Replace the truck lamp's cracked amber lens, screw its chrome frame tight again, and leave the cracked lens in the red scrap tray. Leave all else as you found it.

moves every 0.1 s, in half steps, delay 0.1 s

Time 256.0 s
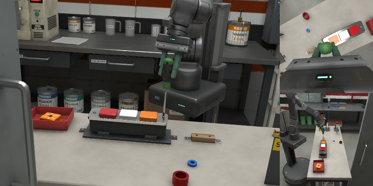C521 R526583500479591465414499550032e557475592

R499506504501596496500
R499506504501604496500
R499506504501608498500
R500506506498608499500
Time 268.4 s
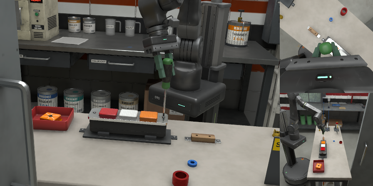C521 R527583500522591466417499444032e551476584

R497506501503586499500
R497506501503578499500
R497506501503576499500
R497506501503574499500
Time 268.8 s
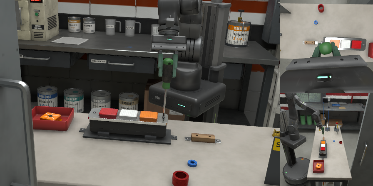C521 R527583500498591459400499504032e556474592

R497506503503574499500
R497506503501576498500
R499506504501578498500
R499506504501584498500
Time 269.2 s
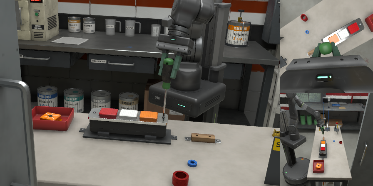C521 R526583500477591466417500556032e557475591

R499506504501596498500
R499506504501604498500
R499506504501608498500
R498506506499608497500
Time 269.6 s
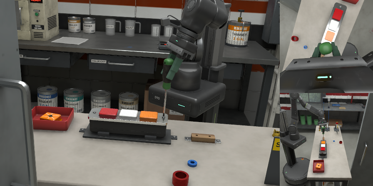C521 R526583500460591491476499597032e559476581

R500506506498602499500
R500506506498588499500
R501506504498570499500
R501502504498550499500
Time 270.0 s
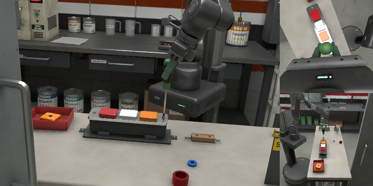C521 R526583501464591518544500590032e560480568

R501494504498526499500
R501488503498500499500
R499488502500472500500
R497492501500448500500
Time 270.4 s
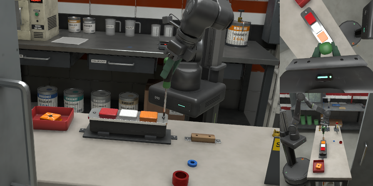C521 R526582501466592522554500584032e559481565

R497496501500426500500
R500498500500410500500
R500498500500398500500
R500498500501392498500
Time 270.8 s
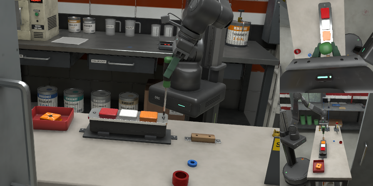C521 R526582500460591499497500600032e560478575

R502498501501392498500
R502498501500396500500
R500498500500408500500
R501498498500418500500
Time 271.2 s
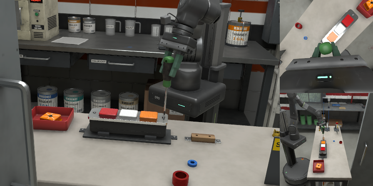C521 R526581500473592471426500568032e558475589

R503500499500422500500
R502500501500424500500
R501498503500424500500
R502498501500424500500
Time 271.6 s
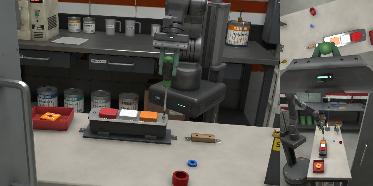C521 R527582500494592460401500516032e557474594

R502500501499420502500
R502500501501416503500
R503498503502408501500
R503500503500398500500
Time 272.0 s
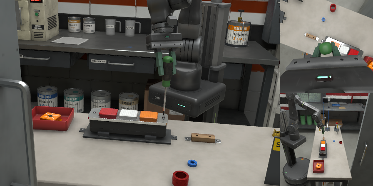C521 R527581500517592464410500456032e554475590

R501500503500390500500
R501500503500386500500
R501500504500386500500
R500500506500388500500
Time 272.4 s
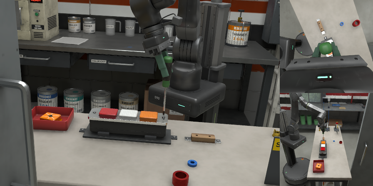C521 R528581500538592489472500404032e548478576

R501498504500388500500
R501498504498388499500
R501500504498400499500
R498500506500416500500
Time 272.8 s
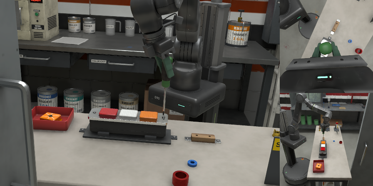C521 R527582501534592521553500415032e545483562

R499498504500436500500
R499500502500456500500
R499502504500476500500
R501506504500490500500
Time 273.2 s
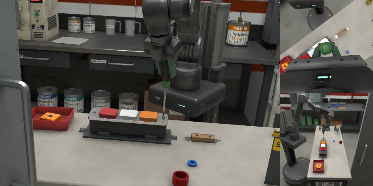C521 R527582501522592534584500445032e547485557

R501508504
R501508503
R499506502
hold
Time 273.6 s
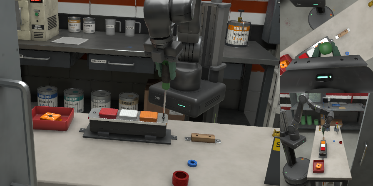C521 R527583501521592534585500447032e548485556

hold
R499504502500522500500
R502504501500548500500
R502504501497570501500
R502506501499586502500
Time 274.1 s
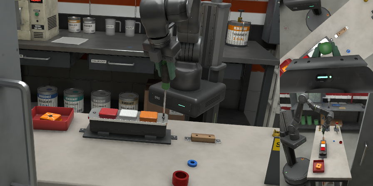C521 R527583501527591530575500434032e546485557

R502506501499598502500
R500506500499606502500
R501506498500610500500
R501506498502610501500
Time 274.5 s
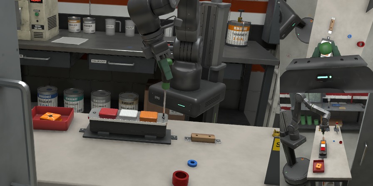C521 R528583501540592505514499401032e545481566

R501506498502610501500
R498506499502610501500
R498506499502608501500
R498506499502604501500
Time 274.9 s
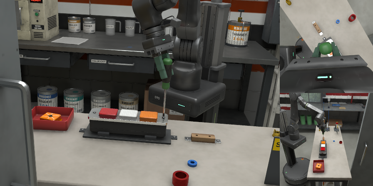C521 R527583500531591474437499422032e549477581

R498506499503594499500
R496506501503584499500
R497506501503580499500
R497506501503576499500
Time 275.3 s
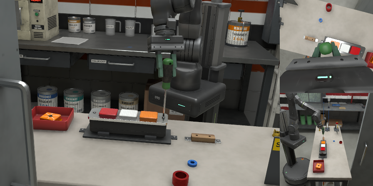C521 R527583500507591460402499482032e555475591

R497506501503574499500
R497506503503574499500
R497506503501576498500
R499506504501578498500
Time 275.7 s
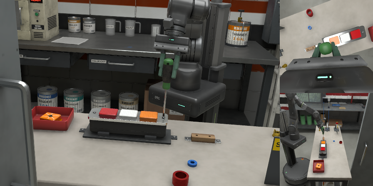C521 R527583500484591462407499537032e557474592

R499506504501584498500
R499506504501596498500
R499506504501606498500
R498506506501608498500
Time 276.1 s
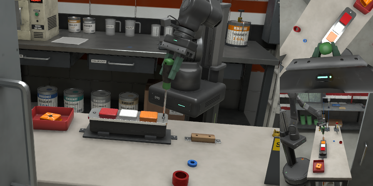C521 R526583500465591479448500585032e559475585

R498506506499606497500
R500506506498600499500
R500506506498590499500
R501506504498572499500
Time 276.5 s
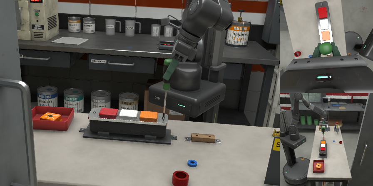C521 R526583500461591510523499597032e560479570

R501502504500550500500
R501494504500526500500
R501488504498500499500
R499486502498472499500
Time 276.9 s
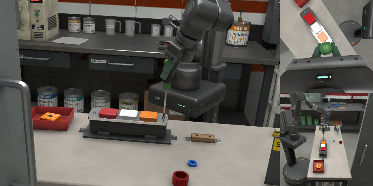C521 R526583501467591524558500581032e559481564

R497492501500448500500
R497496501500426500500
R500498500500408500500
R500498500500396500500
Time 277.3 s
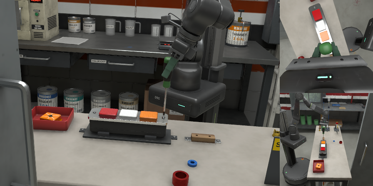C521 R526582500461592510525500597032e560479571

R500498500500392500500
R500498500501392498500
R502498501501398498500
R503498499500410500500
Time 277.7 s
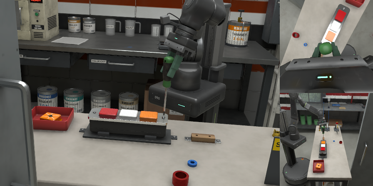C521 R526582500466592479447500585032e558475586

R503500499499418502500
R502500501500422500500
R502498501500424500500
R502498501500424500500
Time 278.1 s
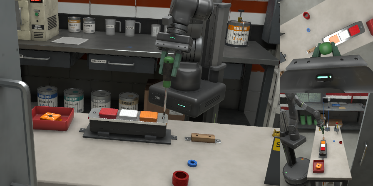C521 R527582500486592463407500537032e557474593

R502500501502424501500
R502500501502420501500
R501500503500416500500
R501498503500410500500
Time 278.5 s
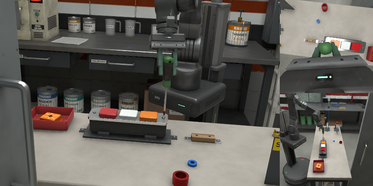C521 R527582500508592461402500480032e555475591

R501498503500400500500
R503500503500394500500
R501500503498390499500
R501500504498388499500
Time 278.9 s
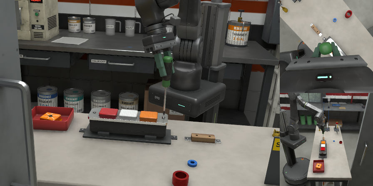C521 R528582500532592477441501419032e549477580

R500500506500388500500
R500500506499388502500
R501498504500388500500
R501498504500396500500
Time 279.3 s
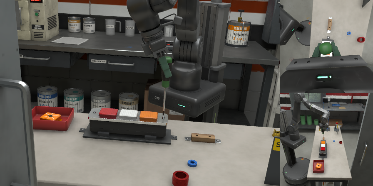C521 R527582501539592509522500402032e545481566

R499500504498414499500
R499500504498434499500
R499500504500454500500
R499502502500472500500
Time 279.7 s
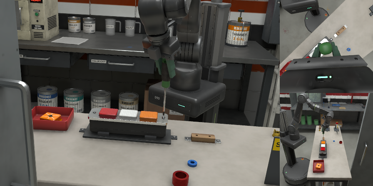C521 R527582501525592531578500437032e547485558

R501504503
R501508504
R501510504
R499508502
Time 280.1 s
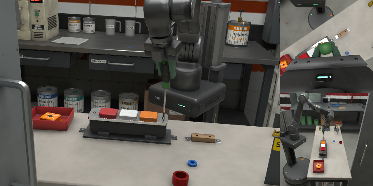C521 R527583501521592534585500447032e548485556

hold
hold
hold
R501504503500522500500
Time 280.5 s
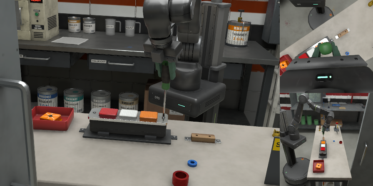C521 R527583501521591534585500447032e547486556

R502504501500546500500
R502504501500568500500
R502504501499586502500
R502506501499600502500
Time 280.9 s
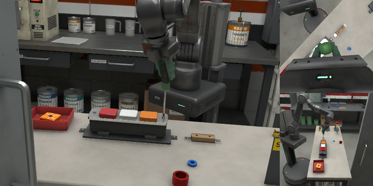C521 R527583501531591526565500424032e546485558

R502504501499606502500
R501506498500608500500
R501506498502610501500
R499506497502610501500
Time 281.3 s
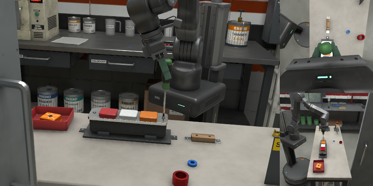C521 R528583501540592497494499400032e545480569

R498506499502610501500
R498506499502608501500
R498506499502606501500
R498506499503596499500
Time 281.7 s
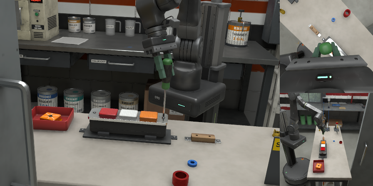C521 R527583500525591468423499436032e551476584

R497506501503584499500
R497506501503578499500
R497506501503576499500
R497506501503574499500
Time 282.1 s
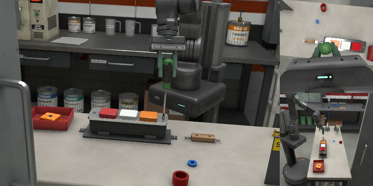C521 R527583500501591459400499497032e556475592

R497506503501574498500
R497506503501576498500
R499506504501578498500
R499506504501584498500
